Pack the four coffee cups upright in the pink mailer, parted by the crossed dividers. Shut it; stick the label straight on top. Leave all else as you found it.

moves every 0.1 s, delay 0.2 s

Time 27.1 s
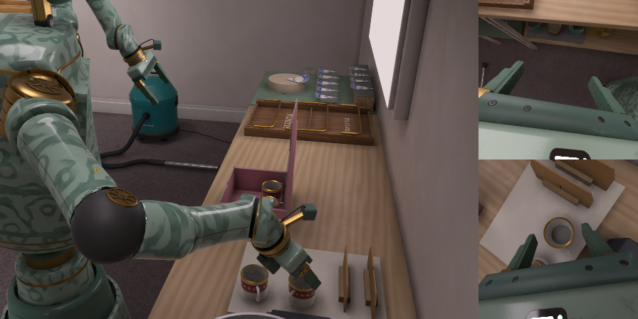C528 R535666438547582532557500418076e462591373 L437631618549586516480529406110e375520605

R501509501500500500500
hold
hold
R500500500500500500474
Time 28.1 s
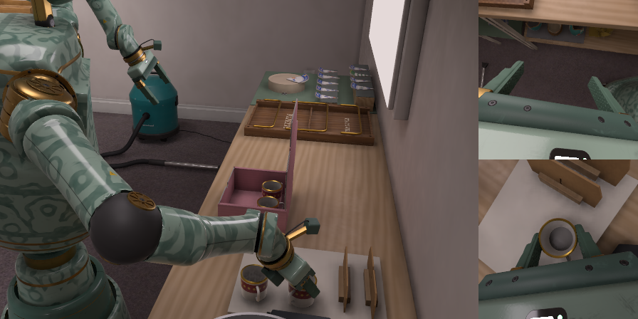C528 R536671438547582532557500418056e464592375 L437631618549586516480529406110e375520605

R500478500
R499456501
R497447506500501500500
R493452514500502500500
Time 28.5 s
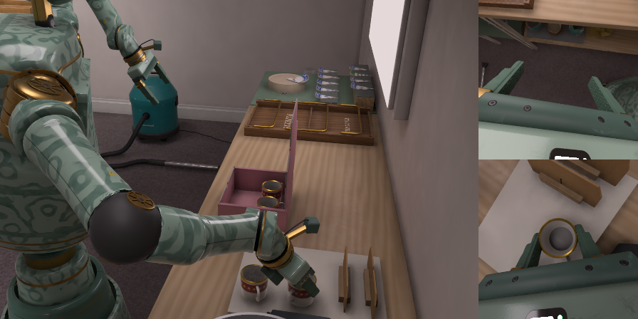C528 R536665438547582532557500418056e463589373 L438631618549586516480529406110e375520605

R487468528500504500500
R481484539500506500500
R478494545500506499500
R478498546501506499500
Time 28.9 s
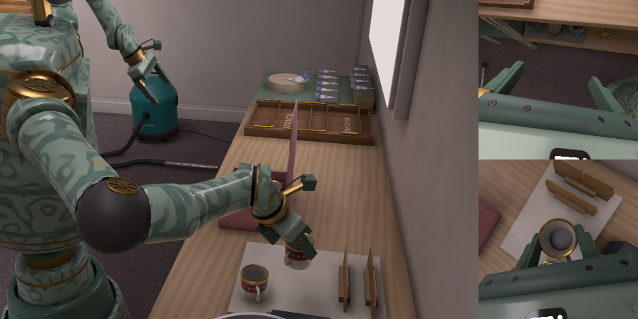C528 R531649447548582530553500415056e465586374 L437631618549586516480529406110e375520605

R479500547501507499500
R480501547501507500500e529510537
R482501548500507500500
R485501548500507500500
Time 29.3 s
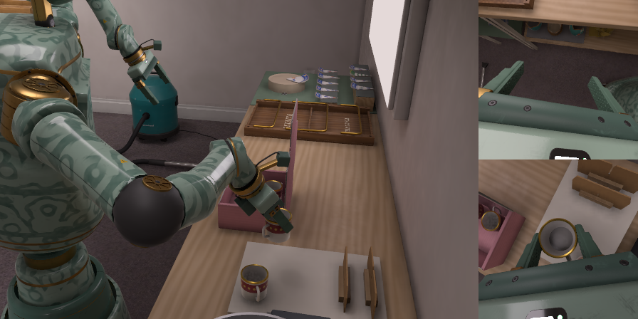C528 R522649467551582525544500410056e476591387 L437631618549586516480529406110e375520605

R487501549501508500500
R488501550501508500500
R490501550500508500500
R491501549500508500500
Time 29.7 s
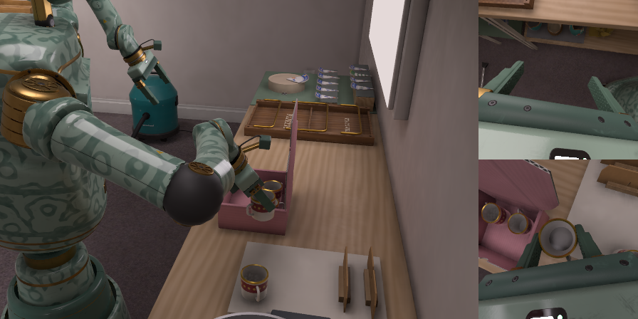C528 R515649489554582519534500406056e487596409 L437631618549586516480529406110e375520605

R492501550501507500500
R493501550501507500500
R493501550500508500500
R493501549500508500500
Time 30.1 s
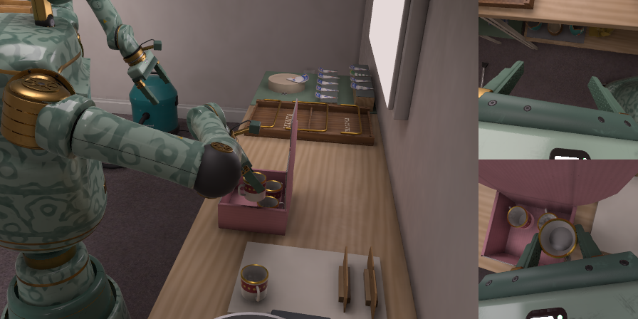C528 R512650511555582513523500403056e490599435 L437631618549586516480529406110e375520605

R493501550501507499500
R493501546501507499500
R495500529
hold
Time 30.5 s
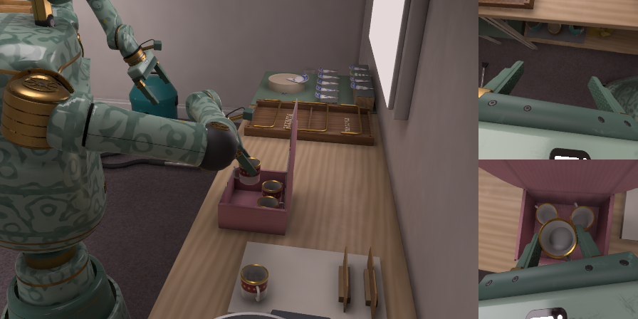C528 R509651533557582506511500401056e485600460 L437631618549586516480529406110e375520605

hold
hold
hold
hold
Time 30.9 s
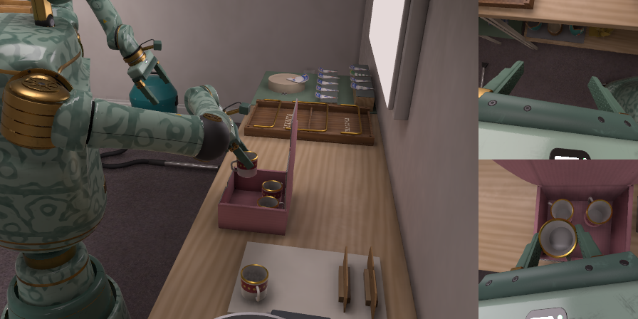C528 R508651537557582505508500400056e484600462 L437631618549586516480529406110e375520605

R502519504
R504537507
R502544505500500500500
R500541501
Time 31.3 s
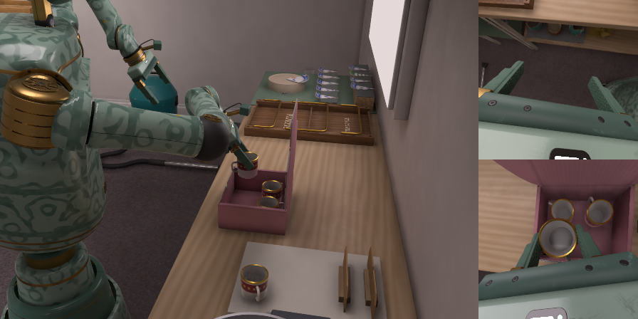C528 R509657538557582505508500400056e482604465 L437631618549586516480529406110e375520605

R499531499
R499522499500500500510
R499511500
R499504500
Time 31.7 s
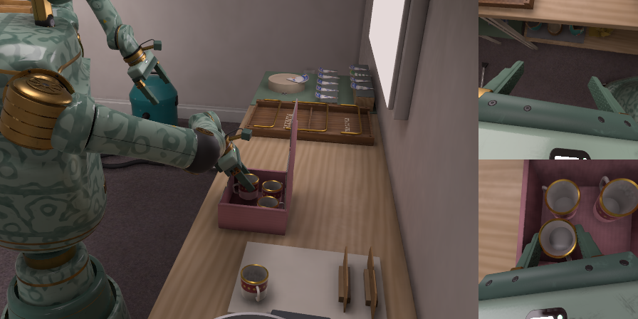C528 R509672539557582504508500400056e478610466 L437631618549586516480529406110e375520605

hold
hold
hold
R500499500
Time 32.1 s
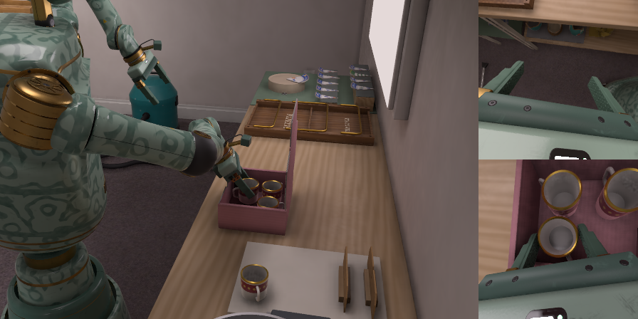C528 R509675539557582504508500400066e478611467 L437631618549586516480529406110e375520605

hold
hold
R500499499
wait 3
R499481500
R498462499e512481495
R495454494500499500500
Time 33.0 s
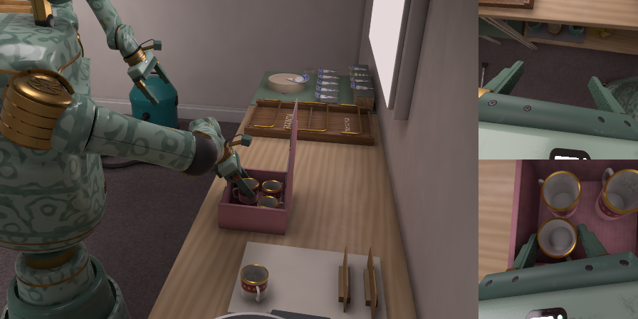C528 R509671539557582504508500400066e479610466 L437631618549586516480528406110e375520605

R492456485500497501500
R494469469499494503500
R497485453498492504511
R499495445498491504500
